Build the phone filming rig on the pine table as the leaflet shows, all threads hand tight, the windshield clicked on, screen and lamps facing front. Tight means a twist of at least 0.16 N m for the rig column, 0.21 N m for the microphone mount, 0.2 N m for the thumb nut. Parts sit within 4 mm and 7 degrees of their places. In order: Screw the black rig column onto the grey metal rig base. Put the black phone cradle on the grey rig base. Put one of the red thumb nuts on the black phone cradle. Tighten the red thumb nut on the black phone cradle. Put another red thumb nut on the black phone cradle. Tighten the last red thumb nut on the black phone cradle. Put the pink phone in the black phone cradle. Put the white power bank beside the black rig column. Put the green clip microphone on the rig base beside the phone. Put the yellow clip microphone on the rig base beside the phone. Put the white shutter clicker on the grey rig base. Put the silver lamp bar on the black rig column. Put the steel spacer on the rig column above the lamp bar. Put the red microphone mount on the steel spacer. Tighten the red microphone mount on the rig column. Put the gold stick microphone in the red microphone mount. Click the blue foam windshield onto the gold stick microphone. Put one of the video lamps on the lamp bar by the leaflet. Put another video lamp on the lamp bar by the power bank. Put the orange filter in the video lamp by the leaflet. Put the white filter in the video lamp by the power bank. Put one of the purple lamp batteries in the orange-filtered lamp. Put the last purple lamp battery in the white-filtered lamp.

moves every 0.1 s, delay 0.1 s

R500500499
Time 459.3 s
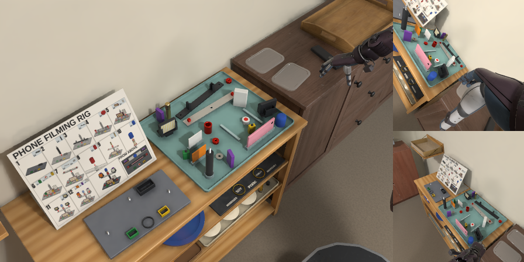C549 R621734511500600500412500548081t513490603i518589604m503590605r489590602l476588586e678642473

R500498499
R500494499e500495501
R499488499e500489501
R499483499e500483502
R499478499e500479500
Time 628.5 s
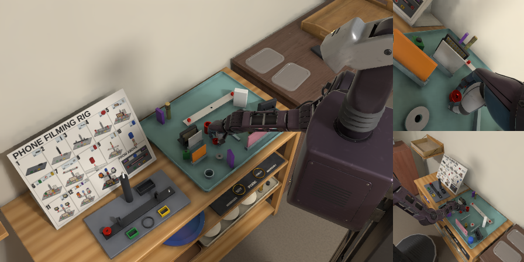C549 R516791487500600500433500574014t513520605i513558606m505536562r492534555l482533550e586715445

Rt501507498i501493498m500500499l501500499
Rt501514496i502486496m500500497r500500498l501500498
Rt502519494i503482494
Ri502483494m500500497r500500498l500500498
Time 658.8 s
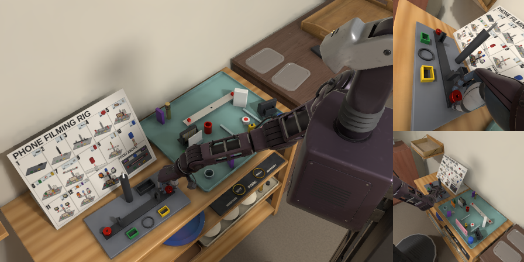C549 R474787430500600499400500510010t505523605i520553606m506537559r492534553l482534547e558717433

Rt510514496i495488496
hold
Rt503500499i498501499
Rt501497499i499504500
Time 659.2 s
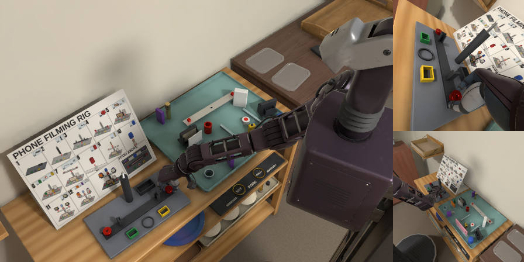C549 R473787431500600499400500510012t513521605i512555606m506537559r492534553l482534547e558717433

Ri499505500
Rt496498500i504503500
R500500499t489501500i510499500
Rt485505500i514495500
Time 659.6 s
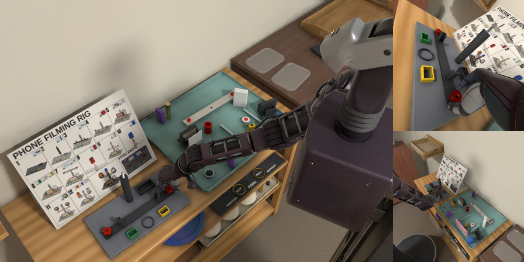C549 R474787430500600499400500510018t511518605i514560605m506537559r492534553l482534547e558717433

Rt486507500i512493500
Rt495509500i505492499
Rt504511500i497489498
Rt511514499i493487497
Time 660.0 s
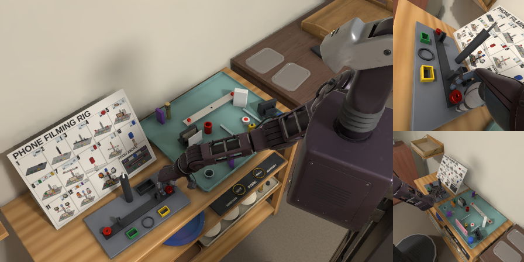C549 R474787431500600499400500510006t497526605i527552605m506537559r492534553l482534547e558717433

Rt513509499
Ri494491497
Ri494491496
Rt512510498i494491496
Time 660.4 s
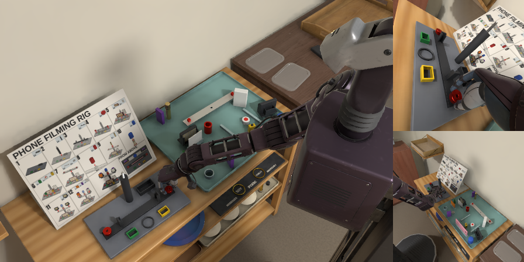C549 R474787431500600499400500510006t501526605i524550606m506537559r492534553l482534547e558717433

Rt512511497i494491495
Rt512512497i493490496
Rt512513496
Rt511514496i495488496
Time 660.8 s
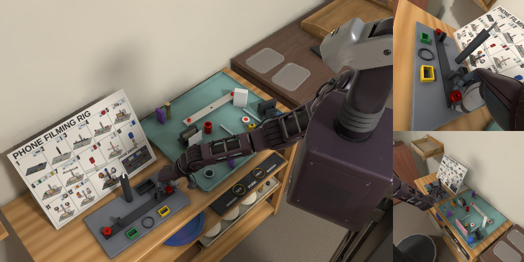C549 R474787430500600499400500510011t507522605i518554606m506537559r492534553l482534547e558717433

hold
Rt504501499i497501499
Rt502498499i499503500
Rt501496499i499505500
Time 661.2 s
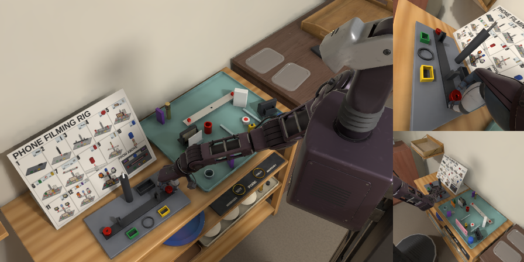C549 R474787431500600499400500510013t513521605i513557605m506537559r492534553l482534547e558717433

Rt498497500i501503500
Rt492499500i507501500
Rt487504500i513496500
Rt486508500i514493500
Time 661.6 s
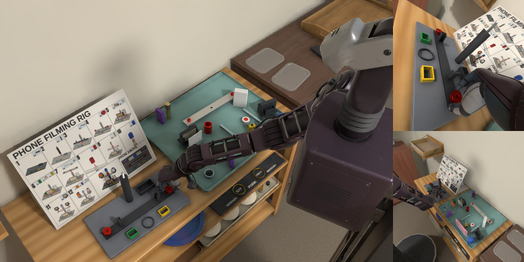C549 R474787430500600499400500510018t508518605i517560605m506537559r492534553l482534547e558717433

Rt491509500i508492500
Rt500510500i500491499
Rt508513499i494488497
Rt511513498i493487496
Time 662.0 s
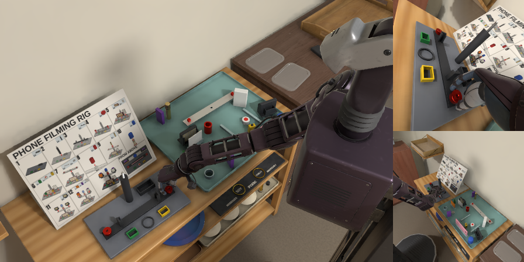C549 R474787431500600499400500510004t498527605i526550605m506537559r492534553l482534547e558717433

Rt512509499i494491497
Rt512508499
Rt512508498i493491496
Rt512510498
